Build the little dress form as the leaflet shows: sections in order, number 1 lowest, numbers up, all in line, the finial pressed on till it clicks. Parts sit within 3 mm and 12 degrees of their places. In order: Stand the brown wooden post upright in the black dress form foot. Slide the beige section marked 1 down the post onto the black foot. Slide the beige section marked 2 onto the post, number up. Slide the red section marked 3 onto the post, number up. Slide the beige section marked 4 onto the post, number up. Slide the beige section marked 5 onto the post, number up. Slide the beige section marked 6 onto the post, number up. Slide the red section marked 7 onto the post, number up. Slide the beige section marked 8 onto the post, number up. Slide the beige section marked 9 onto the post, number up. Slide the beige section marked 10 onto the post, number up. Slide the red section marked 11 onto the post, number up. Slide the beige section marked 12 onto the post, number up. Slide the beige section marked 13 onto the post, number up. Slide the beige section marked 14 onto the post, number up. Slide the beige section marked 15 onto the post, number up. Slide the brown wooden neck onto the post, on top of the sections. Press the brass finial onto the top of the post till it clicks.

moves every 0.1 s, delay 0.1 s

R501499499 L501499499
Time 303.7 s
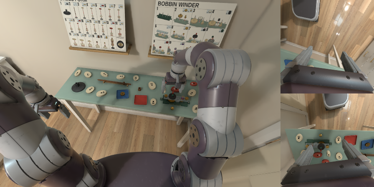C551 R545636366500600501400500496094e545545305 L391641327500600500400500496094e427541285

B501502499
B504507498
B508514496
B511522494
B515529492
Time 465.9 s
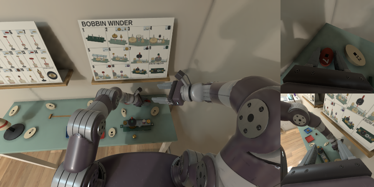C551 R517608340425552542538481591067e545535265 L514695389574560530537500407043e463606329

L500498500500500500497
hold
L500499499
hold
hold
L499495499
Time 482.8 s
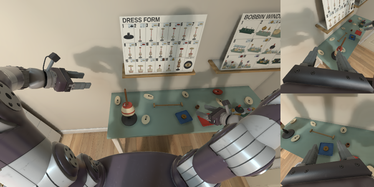C551 R597660348462556573586494550063e594567290 L432596350555559558565513425061e442534268

R548529503498513500500 L459471484504484503500
R548529503498513500500 L458480480503483504500
R548529503498513500500 L457489477503482504500
R547529504498513501500 L459500475503482504500
R547528504498513501500 L461509473503482505500
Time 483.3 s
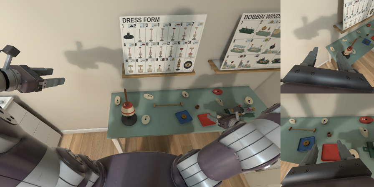C551 R623676349477558578595498530063e607585290 L409585340530557576583523450061e448533260

R543526503498512500500 L464518470502482505500
R538522502499510500500 L466526469502482505500
R527515501499507500500 L469533469501482505500
R517509501499505499500 L473536469500484504500
R508504501 L478533473500486503500
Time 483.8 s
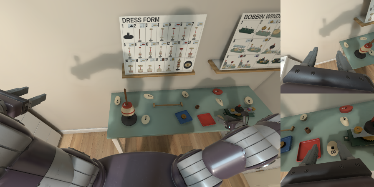C551 R641688351488560579599501515063e612597290 L393596326502555584592531478061e451534259

R502500500500502499500 L483529478500488503500
R500499500 L489521484500492503500
L494513490500495502500
L496506495
L498502498499499500500
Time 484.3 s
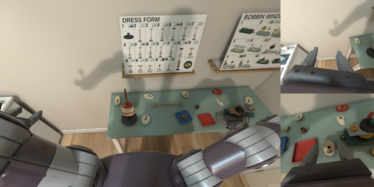C551 R644689351491560579599500512063e612598290 L385609315484553583593536495061e448536260

hold
hold
hold
hold
R498499500 L498500501
R497498500 L497501501
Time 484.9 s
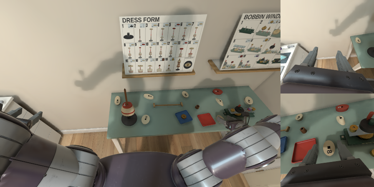C551 R644689351491560579599500511063e612598290 L385609315483554583593536496061e448536259

hold
hold
hold
R500501501
R501503503
R501506505
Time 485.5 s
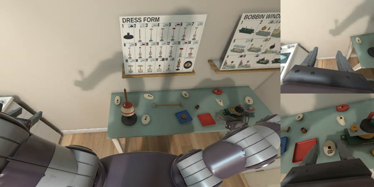C551 R644690351491560579599500512063e612599291 L385609315483554583593536496061e448536260

R501509506500501500500
R501510506
R500509505
R499506503
R499503502
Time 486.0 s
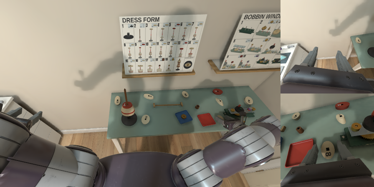C551 R644695354491560579599500511063e613604293 L385609315483554583593536496061e448536259

hold
hold
hold
R499499500500500500477
hold
hold
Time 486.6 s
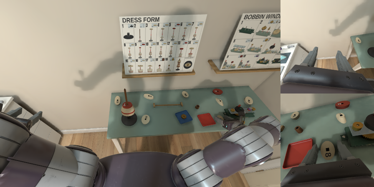C551 R644696355491560579599500511046e613605293 L385609315483554583593536496061e448536259

hold
hold
R499499499500500500495
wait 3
R499496500
R498492500
R493487499500498500500
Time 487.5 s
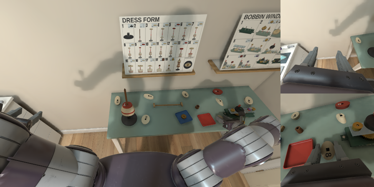C551 R644694355491560579599500511043e612603293 L385609315483554583593536496061e448536259

R487482499500496500500
R477478498500494500500
R468475497500491500500
R458474496500488501500
R451474496500486501500
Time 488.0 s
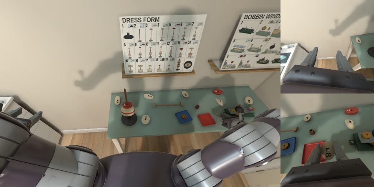C551 R630683354482560578597500523043e608589293 L385609315483554583593536496061e448536259

R448474496500486501500
R448474495500485501500
R448474494500485501500
R448475495501485501500
R448475495500485501500
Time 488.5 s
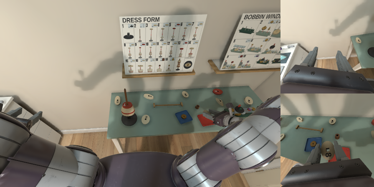C551 R602669351462560570588499547043e597573294 L385609315483554583593536496061e448536259

R448474494500485501500
R448474494500485501500
R449474494500485501500
R449474494500485501500
R449475493500485501500
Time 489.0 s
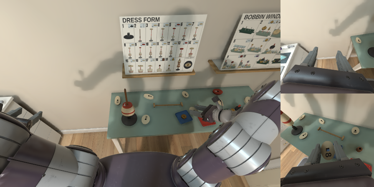C551 R574655348445561558572500569043e582559294 L385609315483554583593536496061e448536259

R449475493500486501500
R449474494500486501500
R450474494500485501500
R451474493500485501500
R451475493501485501500
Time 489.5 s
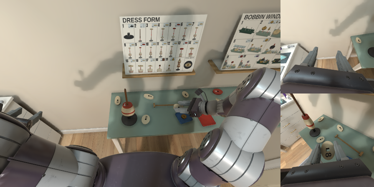C551 R547642345432561541552500586043e565548292 L385609315483554583593536496061e449536259

R451474493501486501500
R451474493500486501500
R451474493500485501500
R451474493500485501500
R451474493500486501500
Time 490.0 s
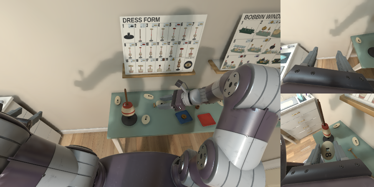C551 R519628341424561522527500596043e551542286 L385609315483554583593536496061e449536260

R452475493500486501500
R453475493500486501500
R453474493500486502500
R454475494500487502500
R460478495500489501500
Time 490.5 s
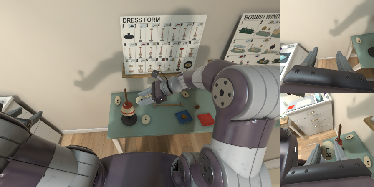C551 R493615338421561501501500600043e543539283 L385609315483554583593536496061e449536260

R468482496500491501500
R478487497500493501500
R487491498500496501500
R494495499
hold
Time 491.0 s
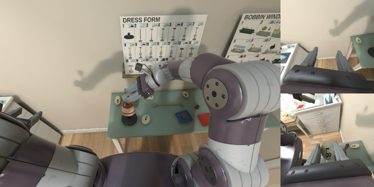C551 R482609336421560492491500600043e540538284 L385610315483554583593536496061e449536259

hold
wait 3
R502500500
hold
hold
hold
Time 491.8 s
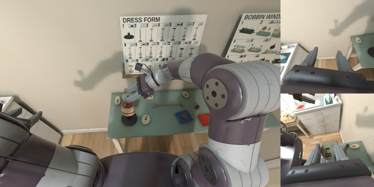C551 R482609336420560493491500600043e540538284 L385609315483554583593536496061e449536259

R498500508
R495500519
R492501530
R490501537501500501500
R491502533501500501500
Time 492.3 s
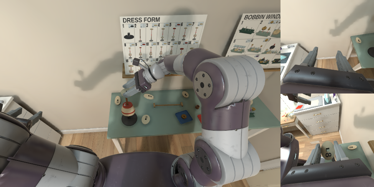C551 R479610348421560492490501599043e538542295 L385609315483554583593536496061e449536259

R494504524
R498503512
R500502502
hold
R501500499
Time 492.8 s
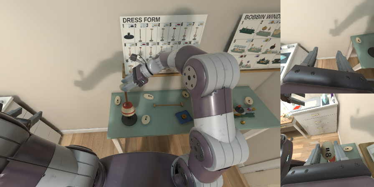C551 R477612355420560492490500600043e536545301 L385610315483554583593536496061e449536259

hold
hold
hold
R500500499
R499502499
R499504499
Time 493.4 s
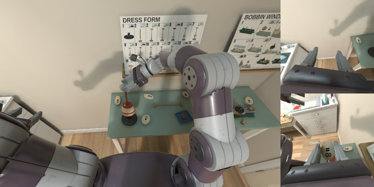C551 R477612355420560492490500600043e536545301 L385610315483554583593536496061e449536259

R500504499
R501504499
R501504499
R500503499
R500502499
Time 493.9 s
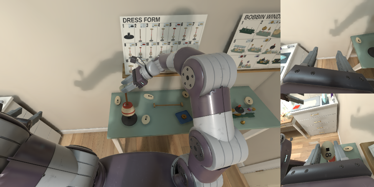C551 R476615355420560492490500600043e536546302 L385610315483554583593536496061e449536259

R500502499
R501503499
hold
R500499499
R500499500
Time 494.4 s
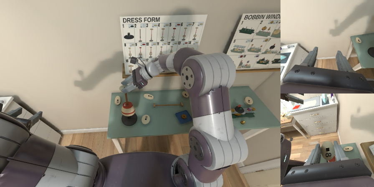C551 R476615355420560492490500600043e536546302 L385610315483554583593536496061e449536260

hold
hold
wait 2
R501498499
R502497499
hold
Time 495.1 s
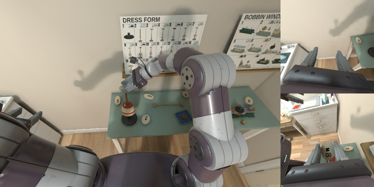C551 R476615355420560492490500600043e536546301 L385610315483554583593536496061e449536259

R501498499
hold
hold
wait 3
R501499498
hold
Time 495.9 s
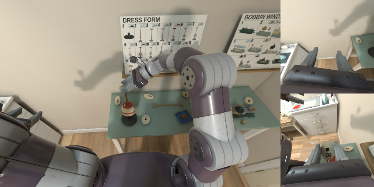C551 R476614355420560492490500600043e536546301 L385610315483554583593536496061e449536259

hold
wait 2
R500501499
hold
R501502499
R501502499
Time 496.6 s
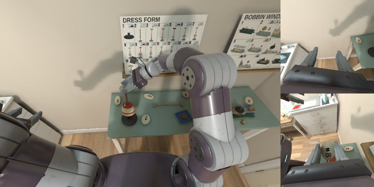C551 R476615354420560492490500600043e536546301 L385610315483554583593536496061e449536259

R501502499
hold
R501501500
R501501500
hold
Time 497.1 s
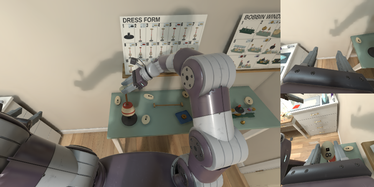C551 R476616355420560492490500600043e536546302 L385610315483554583593536496061e449536259

hold
hold
R500508499
R500518499
R501529499
R501539499
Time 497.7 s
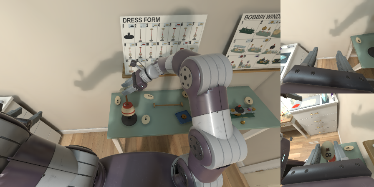C551 R476622355420560492490500600043e535549305 L385610315483554583593536496061e449536259

R501545499
R501545499500500500500
R501539499
R501532499
R501520499
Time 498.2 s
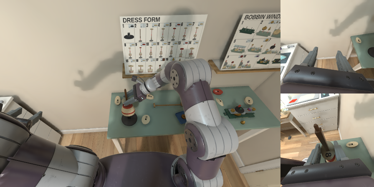C551 R476645354420560491490500599043e533561315 L385610315483554583593536496061e449536259

R501508499
R501502499
hold
hold
R500500499500500500518
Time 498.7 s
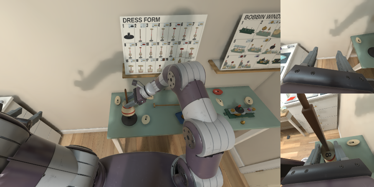C551 R476649355420560492490500599043e532562317 L385610315483554583593536496061e449536259

hold
R501499499
hold
hold
hold
R505498500500500501508
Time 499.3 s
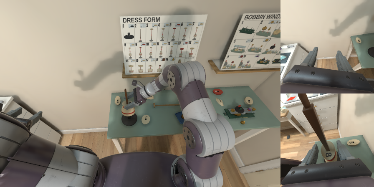C551 R476649354420560492490500599061e532562316 L385610315483554583593536496061e449536259

R510496501
R517494501500500500500
R523492500
R529495497500503500500
R533500493500506500500
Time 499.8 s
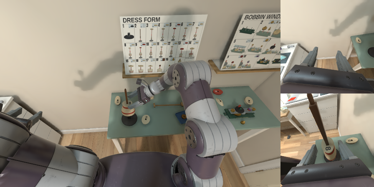C551 R485647355420560493491500600069e539559315 L385610315483554583593536496061e449536259

R538507489500511500500
R542513487500515500500
R544517490500517499500
R545518495499518499500
R546519502499519499500
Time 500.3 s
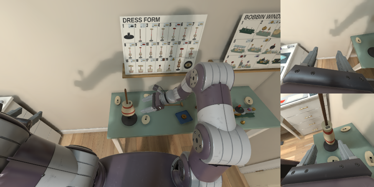C551 R507653350421559514517500599069e551559310 L385609315483554583593536495061e448536260

R546520508500519499500
R545520514500519499500
R545520518499519500500
R546519520499519500500
R547518522500519499500
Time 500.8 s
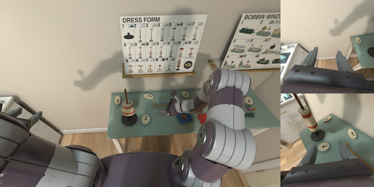C551 R532664357430559540550501587069e565566311 L385609315483554583593536495061e448536259

R547515524500519498500
R547512525500520499500
R547507527500520499500
R547504529500520499500
R546505532500519499500
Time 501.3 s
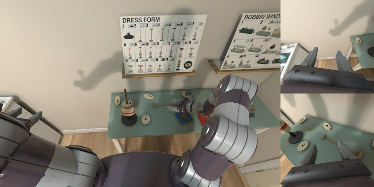C551 R558670371448560561577501564069e575573312 L385609315483554583593536496061e448536259

R544508534500519499500
R542511537500518499500
R539515538500517499500
R536519539500516499500
R532522539500515499500
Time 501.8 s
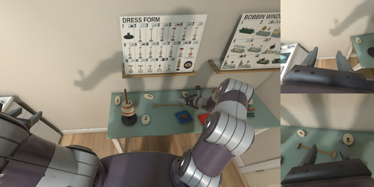C551 R581677390470560574593502536069e580585319 L385609315483554583593536496061e448536259

R528524538500513499500
R523524535501511498500
R517519526501508498500
R511512516500506499500
R505505507
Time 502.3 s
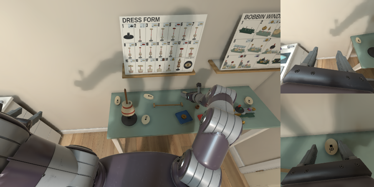C551 R593689408485561578598501519069e581600326 L385609315483554583593536495061e448536259

hold
R499499500
hold
hold
hold
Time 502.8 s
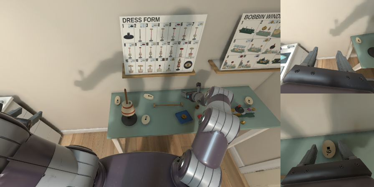C551 R594690409487561578599500517069e580601326 L385609315483554583593536496061e448536259

hold
R499498499
hold
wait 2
R500502501
R500505502
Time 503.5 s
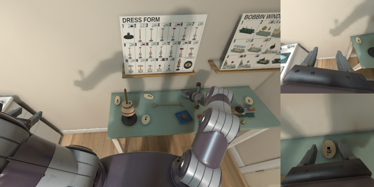C551 R594690410487561578599500517069e580602326 L385609315483554583593536496061e448536259

R499508503501500500500
R500509505
R500509504
R500506503500499500500
hold
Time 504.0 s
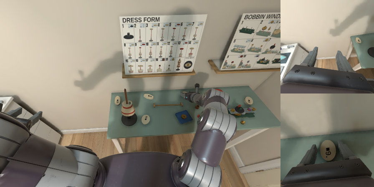C551 R594695412486560579598500518069e580608328 L385609315483554583593536496061e448536259

hold
hold
hold
R500499499501500500476
hold
hold
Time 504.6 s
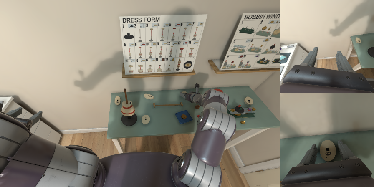C551 R594695412486560579598500518049e581608328 L385609315483554583593536496061e448536259

hold
hold
R500498499500500500496
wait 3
R499496499
R499492498
